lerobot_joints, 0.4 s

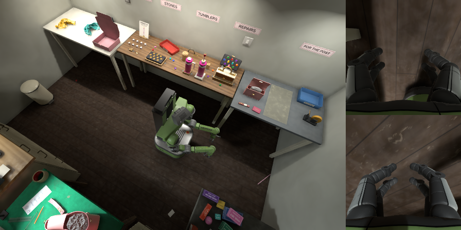R joints -27 8 40 50 139 121 17, 507 19 115, 0 0 -100, -85 52 0, 28, tips 19 -22 147, 18 22 147, -18 21 146, -18 -22 147. L joints 7 -28 82 47 42 -121 127, 475 245 170, 5 1 -100, 3 -100 0, 90, tips 18 53 147, 18 -53 147, -18 -53 147, -18 53 147. Torso joints 30. Base. Camera 297 -663 2202, -21 42 -88, 89 46 1
{"right_j1.pos": -26.9, "right_j2.pos": 7.9, "right_j3.pos": 39.8, "right_j4.pos": 49.7, "right_j5.pos": 138.8, "right_j6.pos": 120.5, "right_j7.pos": 17.2, "right_grip.pos": 22, "right_thumb_x.pos": 18.6, "right_thumb_y.pos": -21.6, "right_thumb_z.pos": 146.5, "right_index_x.pos": 18.4, "right_index_y.pos": 22.0, "right_index_z.pos": 146.9, "right_middle_x.pos": -18.4, "right_middle_y.pos": 21.5, "right_middle_z.pos": 146.3, "right_ring_x.pos": -18.4, "right_ring_y.pos": -21.7, "right_ring_z.pos": 146.9, "left_j1.pos": 6.9, "left_j2.pos": -28.5, "left_j3.pos": 82.2, "left_j4.pos": 47.5, "left_j5.pos": 41.7, "left_j6.pos": -121.2, "left_j7.pos": 126.7, "left_grip.pos": 71, "left_thumb_x.pos": 18.4, "left_thumb_y.pos": 52.7, "left_thumb_z.pos": 146.5, "left_index_x.pos": 18.4, "left_index_y.pos": -53.0, "left_index_z.pos": 146.6, "left_middle_x.pos": -18.4, "left_middle_y.pos": -52.7, "left_middle_z.pos": 146.6, "left_ring_x.pos": -18.4, "left_ring_y.pos": 52.7, "left_ring_z.pos": 146.7, "t1.pos": 30.3, "forward.pos": 0.0, "left.pos": 0.0, "turn_left.pos": 0.0}

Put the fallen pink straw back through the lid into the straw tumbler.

{"right_j1.pos": -26.9, "right_j2.pos": 8.1, "right_j3.pos": 39.6, "right_j4.pos": 49.6, "right_j5.pos": 138.8, "right_j6.pos": 120.5, "right_j7.pos": 17.2, "right_grip.pos": 22, "right_thumb_x.pos": 18.5, "right_thumb_y.pos": -22.0, "right_thumb_z.pos": 147.1, "right_index_x.pos": 18.4, "right_index_y.pos": 22.3, "right_index_z.pos": 146.9, "right_middle_x.pos": -18.4, "right_middle_y.pos": 21.8, "right_middle_z.pos": 146.8, "right_ring_x.pos": -18.4, "right_ring_y.pos": -22.0, "right_ring_z.pos": 147.0, "left_j1.pos": 6.9, "left_j2.pos": -28.3, "left_j3.pos": 82.1, "left_j4.pos": 47.4, "left_j5.pos": 41.7, "left_j6.pos": -121.2, "left_j7.pos": 126.7, "left_grip.pos": 71, "left_thumb_x.pos": 18.4, "left_thumb_y.pos": 52.7, "left_thumb_z.pos": 146.5, "left_index_x.pos": 18.4, "left_index_y.pos": -53.0, "left_index_z.pos": 146.6, "left_middle_x.pos": -18.4, "left_middle_y.pos": -52.7, "left_middle_z.pos": 146.6, "left_ring_x.pos": -18.4, "left_ring_y.pos": 52.7, "left_ring_z.pos": 146.7, "t1.pos": 30.3, "forward.pos": 8.6, "left.pos": 0.0, "turn_left.pos": 0.0}
